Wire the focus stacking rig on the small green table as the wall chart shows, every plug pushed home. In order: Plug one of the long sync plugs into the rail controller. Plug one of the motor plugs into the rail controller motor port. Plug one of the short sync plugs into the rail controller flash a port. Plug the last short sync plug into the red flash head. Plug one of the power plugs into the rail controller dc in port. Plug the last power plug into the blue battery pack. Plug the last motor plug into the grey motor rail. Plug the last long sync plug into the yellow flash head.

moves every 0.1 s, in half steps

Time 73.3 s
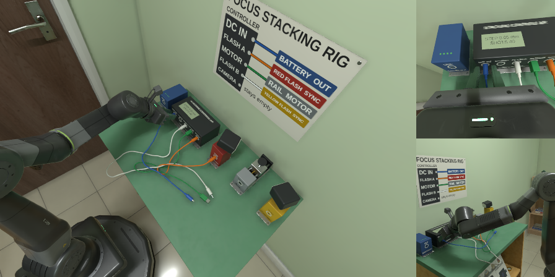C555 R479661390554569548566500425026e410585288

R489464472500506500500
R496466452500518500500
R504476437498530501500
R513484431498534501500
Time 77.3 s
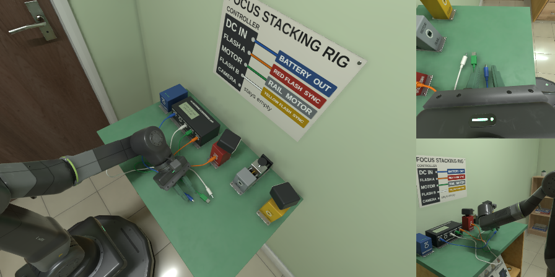C555 R503668307556571456438500422026e412584277

R499530498
R500520500
R499512498
R500506500
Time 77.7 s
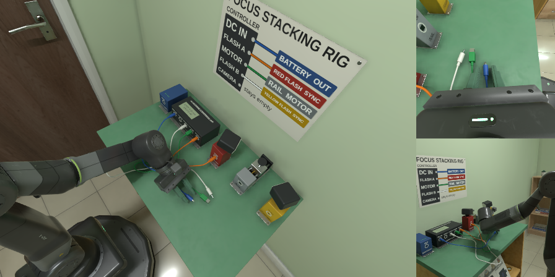C555 R503672307556571456438500422026e414584279

hold
hold
R499498498500500500474
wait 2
R498500501
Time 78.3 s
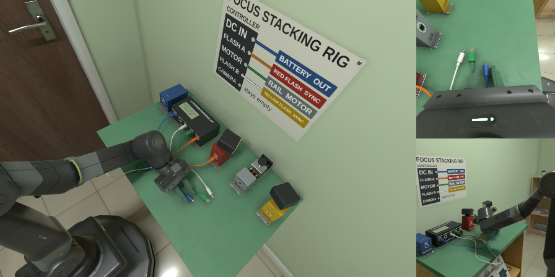C555 R503672307556571456438500422015e414584279

hold
hold
hold
hold
R499478502500498500500
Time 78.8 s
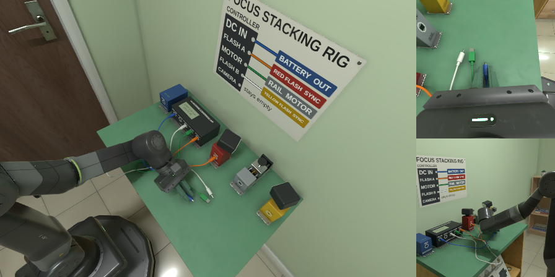C555 R503671307556571456438500421011e414584279

R495458512500494500500
R482452534500484500500
R471456555500472500500
R464462569500466500500
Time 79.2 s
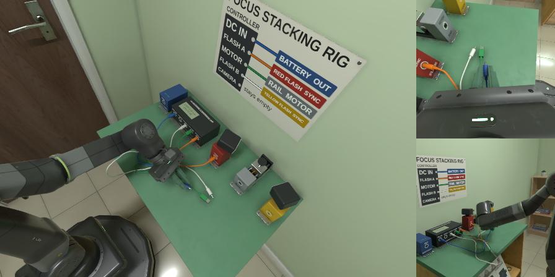C555 R500663314560571463448500415011e410583274

R462472576500464500500
R461480580500464500500
R461484582500462500500
R459486583500462500500
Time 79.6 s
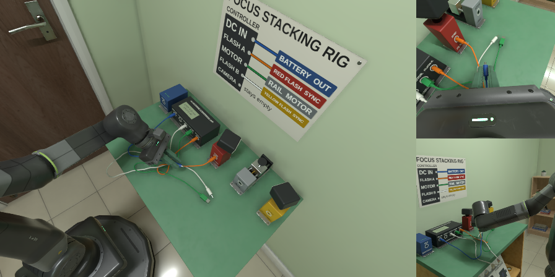C555 R491658331568570480472500404011e406583272

R459490583501462502500
R460492585501464502500
R460494585502464501500
R458498585502462499500
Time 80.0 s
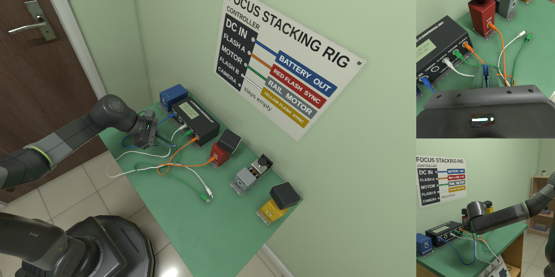C555 R482656350571571499499500400011e405583273

R458498585500462500500
R459500587500462500500
R459502589501462502500
R459504589501462502500
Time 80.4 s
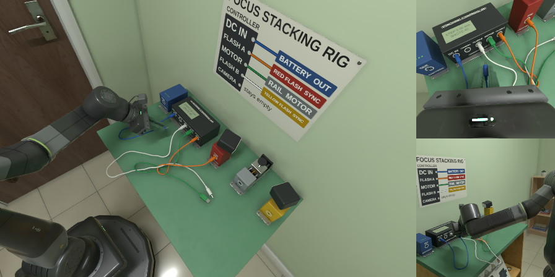C555 R472656371568571521530499405011e405583277

R461506589501462502500
R461508591500462500500
R461512591502464499500
R466514585502468501500
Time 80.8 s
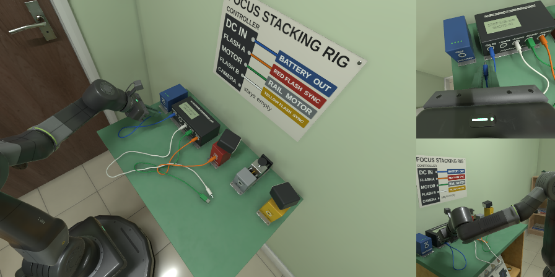C555 R464658390560571538554499416011e405585285

R474516575501472502500
R485516560500480500500
R493514545500486500500
R501510527
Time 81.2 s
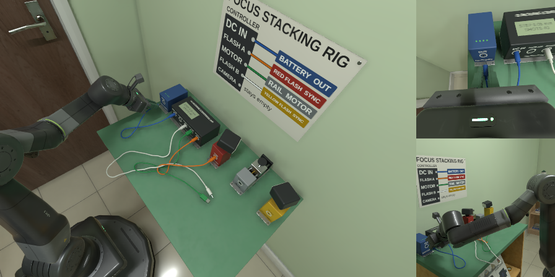C555 R461662403554571545565499424011e406587294

R505508513
R503502505
hold
hold
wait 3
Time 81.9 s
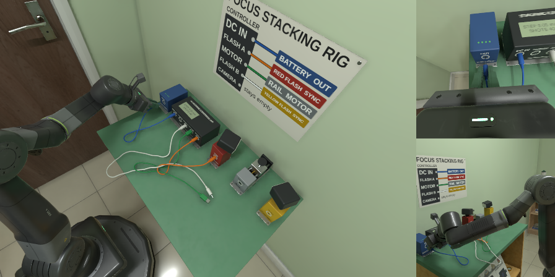C555 R462662404553571546565499424011e407588296

R501498496
hold
hold
hold
R507498502502500499500
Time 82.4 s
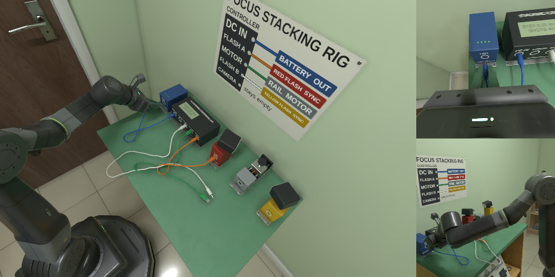C555 R462662404554571546565499424011e407587296

R512496507502498499500
R512496507
R510498506
R510498508
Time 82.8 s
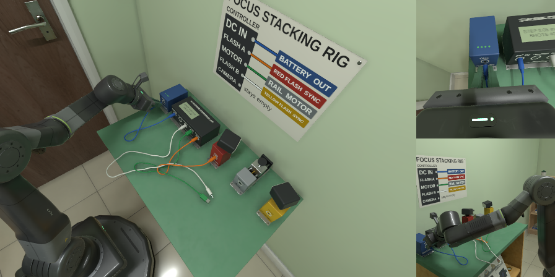C555 R464662406553571547566500425011e408588297

R511498510
R513498509
R513498509
R513498511
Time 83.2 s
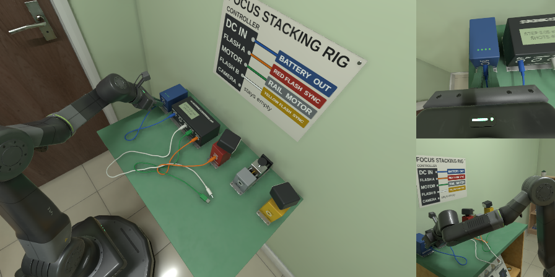C555 R465662406553572546566500425011e408588299

R516498512
hold
hold
hold
R505498503
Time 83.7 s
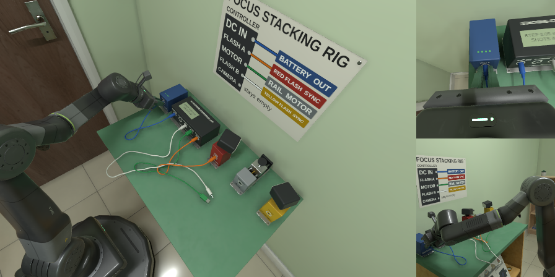C555 R466662407552572546566500425011e408589299

R499498498
hold
R499498496
hold
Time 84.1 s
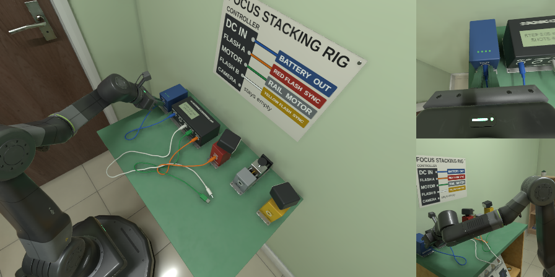C555 R466662407553571547566500425011e408589299

hold
R499498496500500500514
hold
hold
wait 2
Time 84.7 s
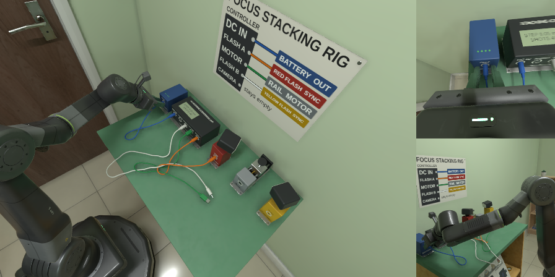C555 R466662407553571547566500425025e408588299

hold
R495490495
R488472487
R492462469500508500500
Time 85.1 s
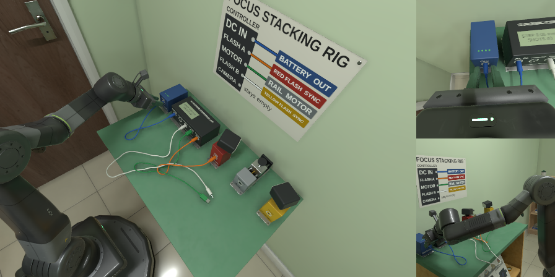C555 R464658405553571546566500425025e408588297

R508466444500520500500
R524476426500530500497
R536484416502536499500
R542490415500538500500
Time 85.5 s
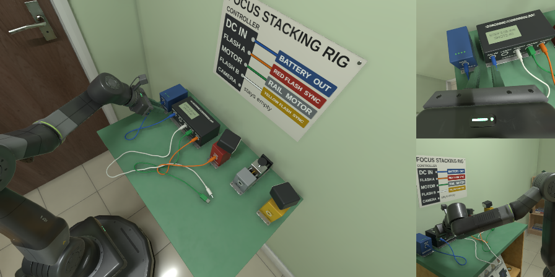C555 R470654389562571534547501412025e406585288

R544496414500538500500
R546496414500538500500
R545498412500536500500
R545498412500536500500
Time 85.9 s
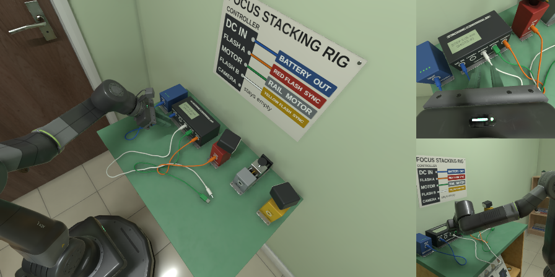C555 R478654373568571518525501403022e407584282

R548500413498538499500
R550500413498538499500
R549502411500538500500
R547502411500538500500
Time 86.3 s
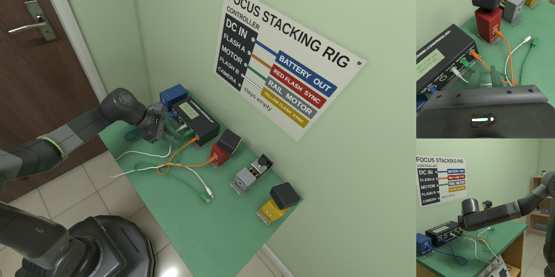C555 R490654352571571496494501400022e408584279

R547504411500536500500
R549506411500536500500
R551506410500538500500
R549508411498538499500
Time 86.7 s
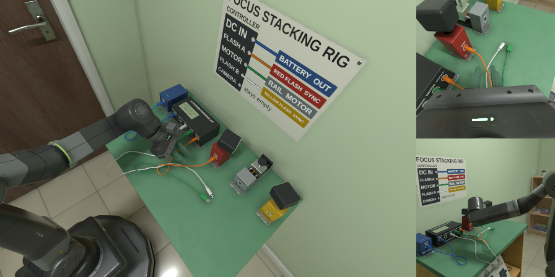C555 R501655333567571478467501406022e410584278

R549510409498538499500
R548512415500534500500
R544512422500530500500
R535512437500524500500
